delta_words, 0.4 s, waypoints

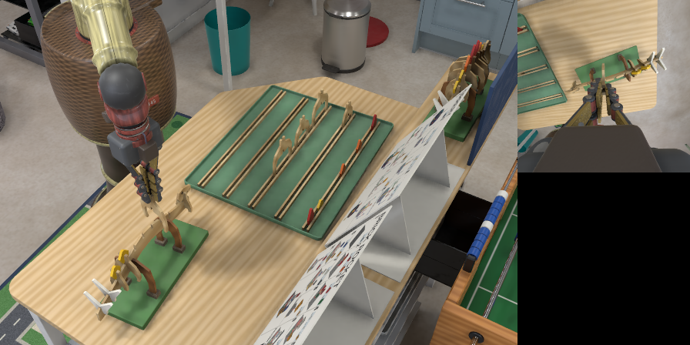R -261 897 846, 0 100 1, -69 1 -73, 5. Base. Camera 1171, -2 71 71, 100 3 0

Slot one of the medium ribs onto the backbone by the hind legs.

R left 39 down 26 near 41 ccw 15 close 5 B500499500
